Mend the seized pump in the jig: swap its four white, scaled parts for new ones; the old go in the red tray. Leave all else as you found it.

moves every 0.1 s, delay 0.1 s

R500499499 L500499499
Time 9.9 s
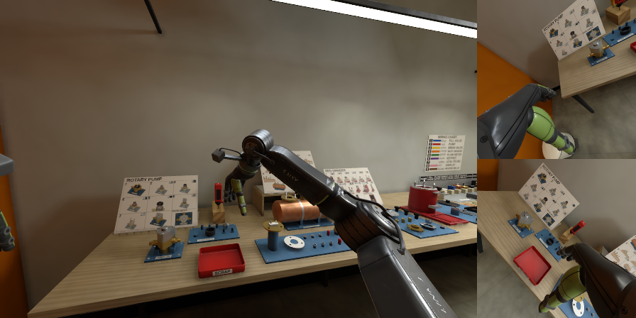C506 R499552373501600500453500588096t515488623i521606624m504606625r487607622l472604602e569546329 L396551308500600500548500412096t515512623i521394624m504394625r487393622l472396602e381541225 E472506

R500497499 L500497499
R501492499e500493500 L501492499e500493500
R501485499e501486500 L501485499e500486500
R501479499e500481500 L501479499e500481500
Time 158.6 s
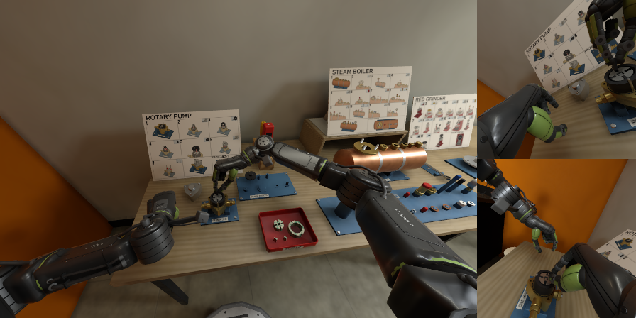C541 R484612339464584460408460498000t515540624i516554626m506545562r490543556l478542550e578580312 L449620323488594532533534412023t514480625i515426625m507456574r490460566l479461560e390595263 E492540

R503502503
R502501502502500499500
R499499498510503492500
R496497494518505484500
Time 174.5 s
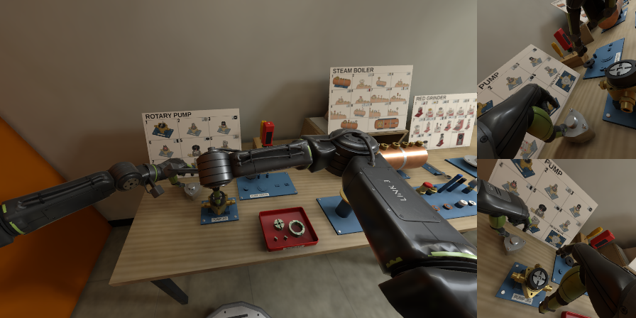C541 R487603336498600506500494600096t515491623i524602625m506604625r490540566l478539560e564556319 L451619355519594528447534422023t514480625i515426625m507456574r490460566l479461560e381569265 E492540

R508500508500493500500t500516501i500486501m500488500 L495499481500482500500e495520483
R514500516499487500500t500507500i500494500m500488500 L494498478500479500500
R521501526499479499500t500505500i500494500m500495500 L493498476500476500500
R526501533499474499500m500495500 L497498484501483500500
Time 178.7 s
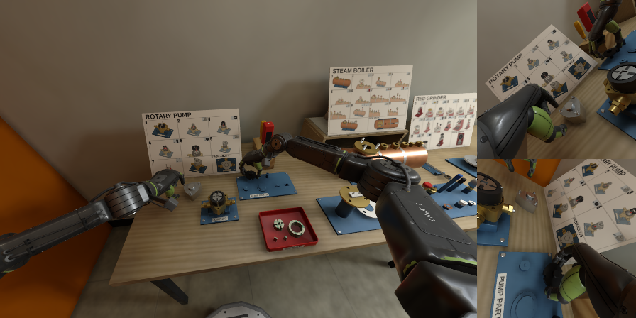C541 R516629375500600501411500546047t515515624i524577626m506577625r490540565l479539559e588571311 L447618344507594534479534408023t514480625i515426625m507456574r490460566l479461560e378579257 E492540

Ri499494499r500500497l500500497
Rt501513498i499492499m500493499r500500497
Rr500500497l501500498
Rr500500497l501501498
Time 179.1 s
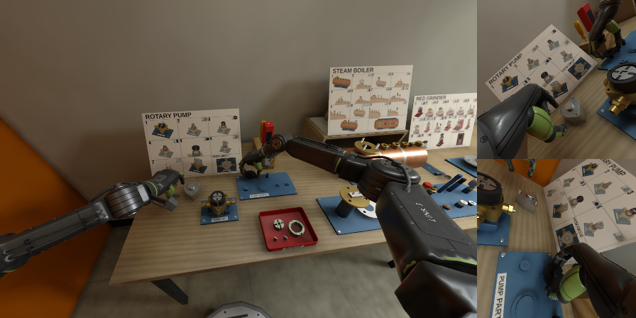C541 R516630375500600501411500546046t515517624i524577625m506577625r490540561l479540556e588571311 L447618344507594534479534408023t514480625i515426625m507456574r490460566l479461560e378579257 E492540

R500497499t500513498r500500497l500501498
R500492499
R501486499r500501497l500500498
R501483499
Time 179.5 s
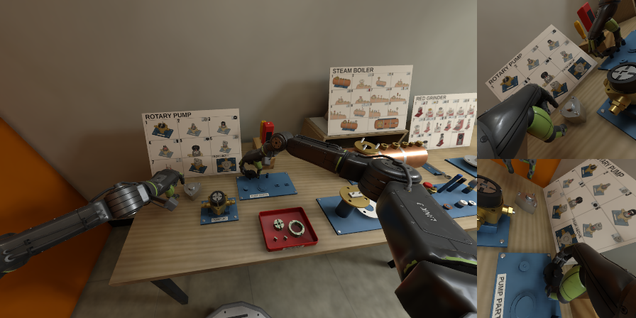C541 R516627375500600501411500546045t515517624i524577625m506577625r490540559l479541554e588570311 L447618344507594534479534408023t514480625i515426625m507456574r490460566l479461560e378579257 E492540

R500480499l500501498
R500470499
R498461497r499501499l500501499
R487463484e504479500
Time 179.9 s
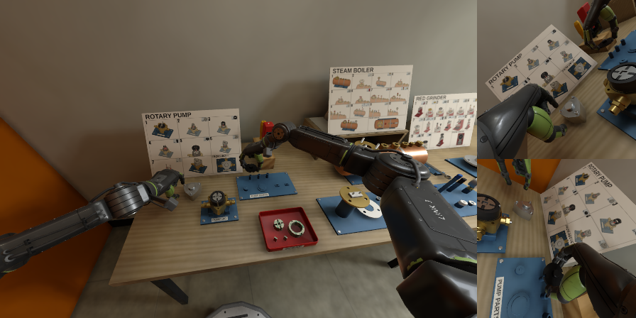C541 R514612374500600501411500546045t515517624i524577625m506577625r490541557l478542552e589564311 L447618344507594534479534408023t514480625i515426625m507456574r490460566l479461560e378579257 E492540

R476471469
R468482458m500493498r500502499
R464490455
R463494453
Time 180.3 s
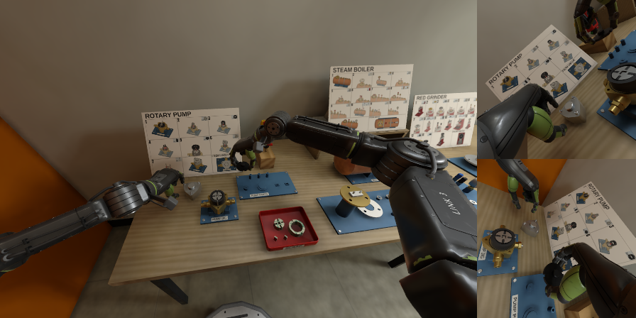C541 R502605358500600501411500546045t515516624i524577625m506577625r490543556l478542551e590557312 L447617345507594534480534408023t514480625i515426625m507456574r490460566l479461560e378578257 E492540

R463495453
R464496454
R466500457500499501500
R478510470
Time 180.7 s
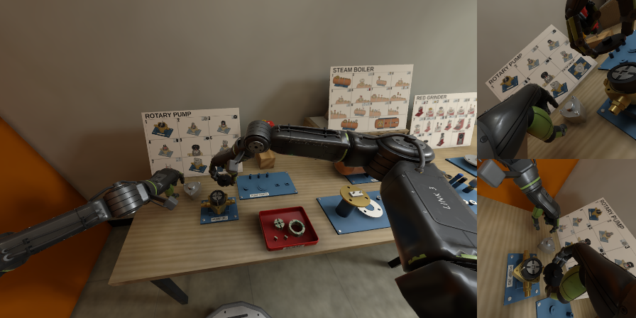C541 R486604339500600501411499545045t515516624i524577625m506577625r490543556l478542551e583556315 L447618345507594534480534408023t514480625i515426625m507456574r490460566l479461560e379578257 E492540

R490519485e491506503
R498516495e496504501
R501506499e499504500
hold
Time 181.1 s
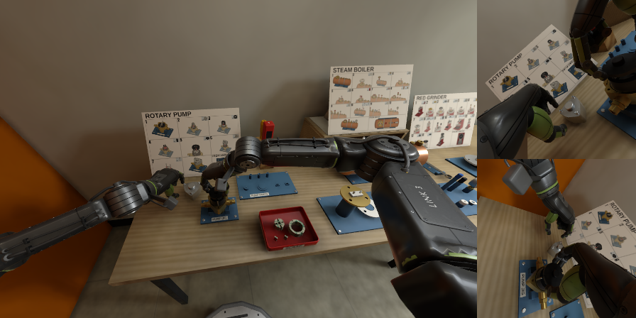C541 R483611335499600501411499545045t515516624i524577625m506577625r490543556l478542551e581558315 L447618345507594534480534408023t514480625i515426625m507456574r490460566l479461560e379579257 E492540

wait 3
R501499499
hold
R501500499499499500500
hold
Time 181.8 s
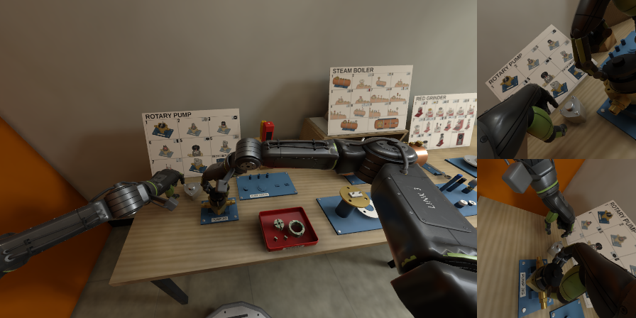C541 R483611335499600500411499545045t515516624i524577625m506577625r490543556l478542551e581559315 L447618345507594534480534408023t514480625i515426625m507456574r490460566l479461560e379579257 E492540

R501502499
R501504499
R501504499
R501503499
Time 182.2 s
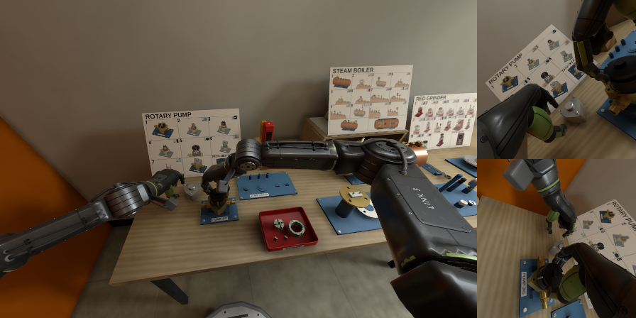C541 R483613335499600500410500544045t515516624i524577625m506577625r490543556l478542551e581560315 L447618345507594534480534408023t514480625i515426625m507456574r490460566l479461560e379579257 E492540

R501503499
R501503499
hold
hold
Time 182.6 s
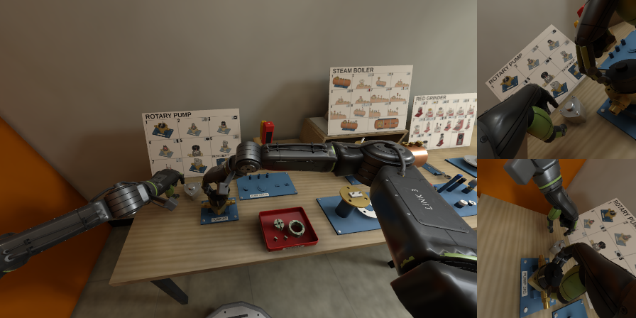C541 R483614335499600500410500544045t515516624i524577625m506577625r490543556l478542551e581561315 L447618345507594534480534408023t514480625i515426625m507456574r490460566l479461560e379579257 E492540

hold
Rt500507499i500496499m500497499
Rt500499500i500499500m500499500
Rt500498500i500502500m500502500
Rt500496500i500505500m500504500
Rt500493500i500509500m500508500r500499502l500499501
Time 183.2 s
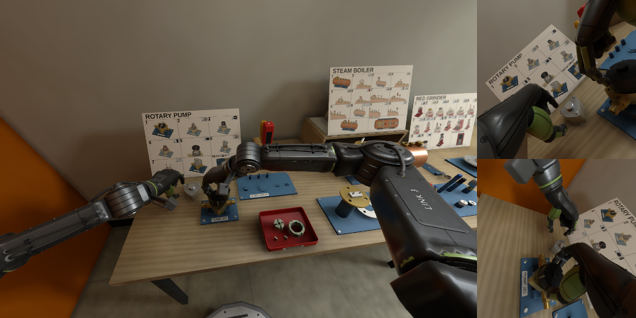C541 R483614335499600500410500544053t515513624i524580625m506580625r490543556l478542551e581561315 L447618345507594534480534408023t514480625i515426625m507456574r490460566l479461560e379579257 E492540

Rt500494500i500507500r500497503l500500503
Rt500497500r500498506l500499504
Rr500499504
R500492499l501497504
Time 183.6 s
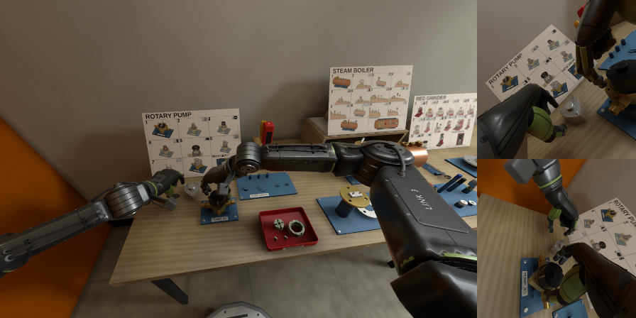C541 R483614335499600500410500544062t515508624i524586625m506585625r490540561l478541555e581561315 L447618345507594534480534408023t514480625i515426625m507456574r490460566l479461560e379579257 E492540

R500481499r500500502l501498503
R501473499r500500502l501499503
R501471499r500500502
R501477499r500500502
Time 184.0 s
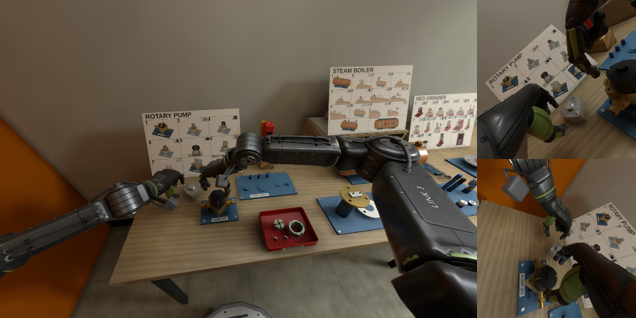C541 R483604335499600500410499544062t515508624i524586625m506585625r490540563l479539559e581556315 L447618345507594534480534408023t514480625i515426625m507456574r490460566l479461560e379579257 E492540

R501489499r500500502l500500501
Rr500500502
R501499500
hold
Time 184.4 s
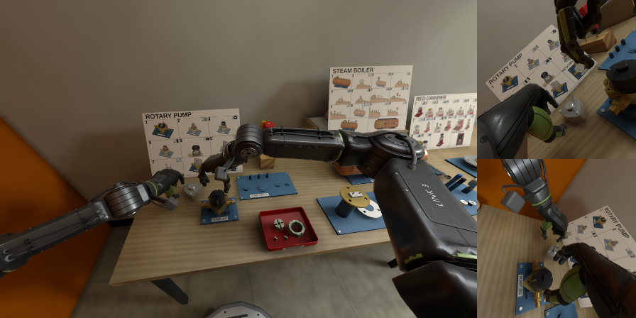C541 R483602335499600500410500544062t515508624i524586625m506585625r490540566l479539560e581555315 L447618345507594534480534408023t514480625i515426625m507456574r490460566l479461560e379579257 E492540

Rt500499500i500501500
Rt500495501i499506501m500503501r500500503l501500501
Rt500488501i498513501m500510501r499501525l501498514
Rt500484499i498513500m499517500r497526550l499510538
Rt501486498i498512498m498517499r495553550l494541546
Ri499507498r498562527l490562527
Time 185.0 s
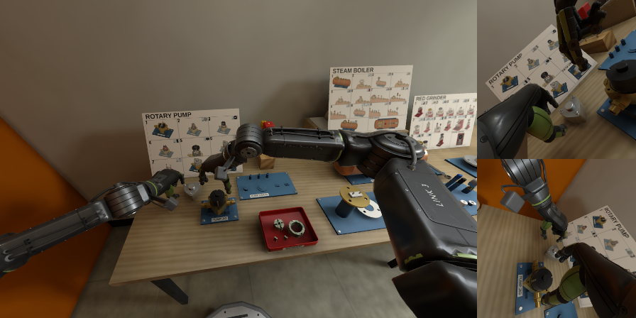C541 R483602335499600500410499544091t515494624i522600626m505599626r488552608l479541589e581554315 L447618345507594534480534408023t514480625i515426625m507456574r490460566l479461560e379579257 E492540

Rr501535507l493550504
Rr502517498l499525494
Rr501508498l502508496
Rl501504498 Lt500501500i500499500m499500501
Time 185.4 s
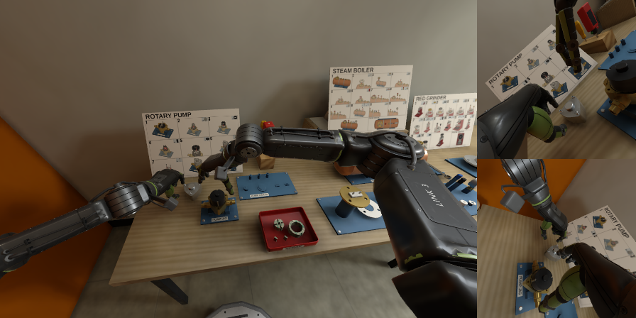C541 R483602335499600500410500544096t515488623i521606624m504606625r488603623l471601604e581555315 L447618345507594534480534408023t514480625i515426625m507456574r490460566l479461560e379579257 E492540

Rl500503498 Lt500508501i501491502m499499510
Lt500519501i503480501m498486535
Lt501527499i507474499m498463547
Lt501524498i504480498m499443537
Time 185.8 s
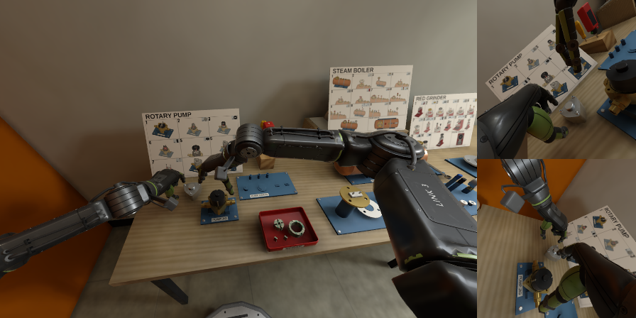C541 R483602335499600500410499544096t515488623i521606624m504606625r488607622l472604602e581555315 L447618345507594534480534408058t515498626i518406627m504443610r490460566l479461560e379579257 E492540

Li505488498m502454516
Li503495499m502473502
hold
hold
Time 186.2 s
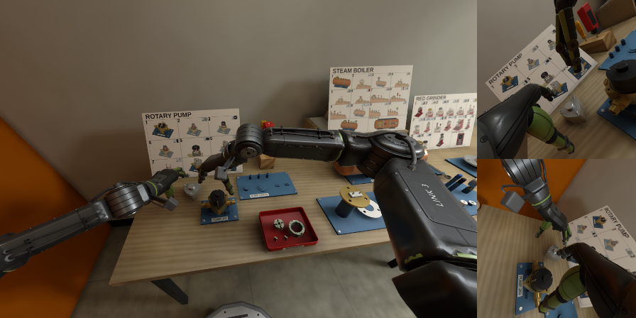C541 R483602335499600500410499544096t515488623i521606624m504606625r488607622l472604602e581555315 L447618345507594534480534408096t515512623i523395624m506396626r490460566l479461560e379579257 E492540

R505494505500502501500t500511501i500489501m500488500r500488500l501492505 L502499502498504501500t500495501i500505501m500504499
R510488512500505501500i500488501 L504499506496509502500
R518480522500510500500t499514500i500487500m500488500r500489500e508486496 L507498512492516505500
R524473531500514500500t499502500i500501500m500499500r500494500l500495502 L510498516489523507500
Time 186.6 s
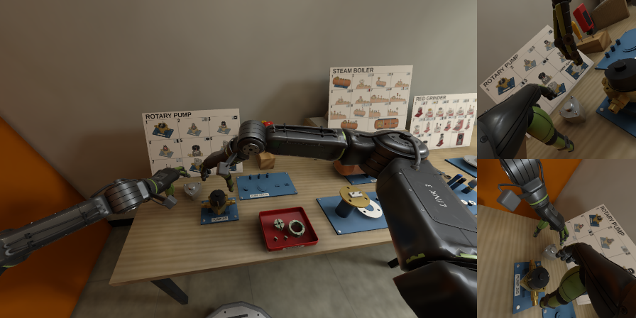C541 R486599339499600500413499549081t515498624i521594625m504595625r488596622l473597606e584552314 L448619346508596528470529409093t516507624i523399625m506399625r490460566l479461560e380575261 E492540

R528468537500516500500t500507500i500497500m500497500r500493500l500493503 L511496519488527507500
R529468538500517499500t500504500i500495500m500495500l500495502 L511498519488528508500
R530467539500517499500i500496500m500495500l500497501 L511501517489526507500
R530469539501517500500t500502500m500499500 L510507514490523506500
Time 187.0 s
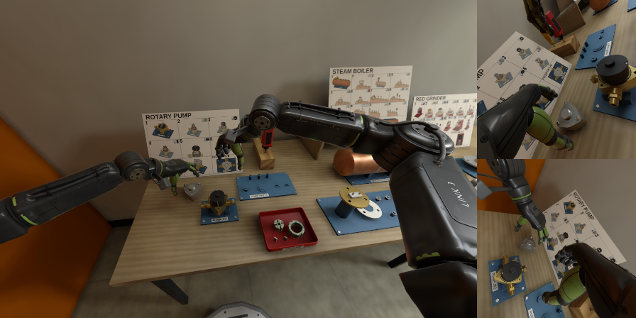C541 R498586355499600500428500570069t515505624i521589625m504590625r488589622l473590609e587546312 L452619354503600508434508425093t515507624i523400625m506399625r490460566l479461560e388567276 E492540

R531472540501517500500t500507500i500498500m500499500 L506509507495514503500
R532476542500517499500t500501500i500498500m500498500 L503509501
R532481542501517499500t500499500e493488500 L500506498500501500500
R532485543501516499500
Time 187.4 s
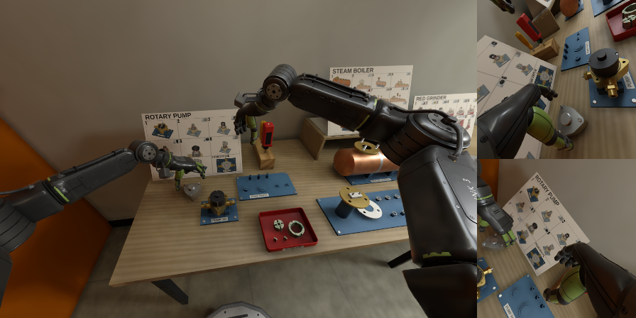C541 R512574374499600500449500586064t515509624i521587626m504588625r488588622l473587610e586541311 L454623357500600501422500437093t515507624i523400625m506399625r490460566l479461560e392569280 E492540

R533491545501516500500t500498500
R534497546501517500500
R533505544501516499500
R530509539501514499500
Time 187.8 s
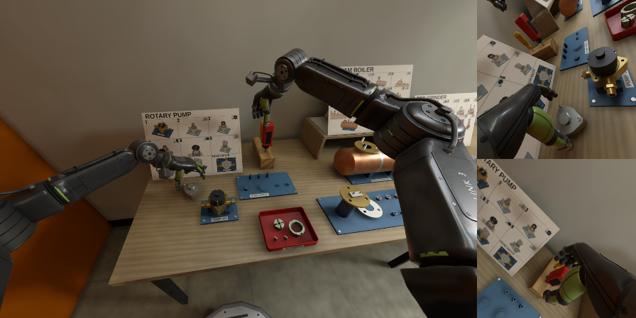C541 R529571397500600500475500597066t515507624i521587626m504587625r488588622l473587610e579539314 L454623357500600500422500437093t515507624i523400625m506399625r490460566l479461560e392569280 E492540

R522509529501511500500
R513507518501507500500
R506503507501503499500
hold
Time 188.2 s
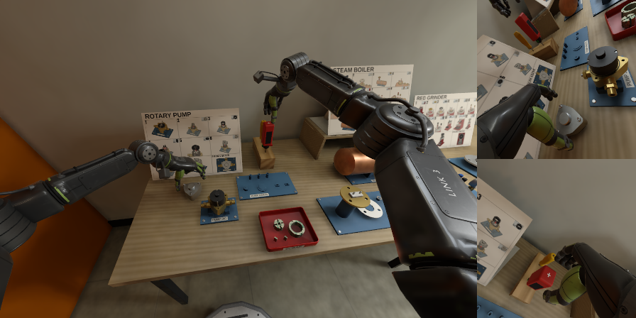C541 R536575406500600500486500599066t515506624i521587626m504587625r488588622l473587610e573541315 L454623357500600500422500437093t515507624i523400625m506399625r490460566l479461560e392569280 E492540

hold
R500499499
hold
R499510499 L500505499
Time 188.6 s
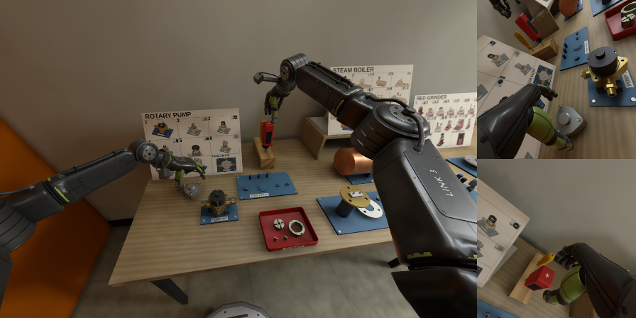C541 R536575407500600501486500599066t515506624i521587626m504587625r488588622l473587610e573541316 L454623357500600500422500437093t515507624i523400625m506399625r490460566l479461560e392569280 E492540

R499529499501501500500 L501515499
R500541500e506518502 L501522499
R500541500e504517501 L500523500
R500529498500500501500 L500517499
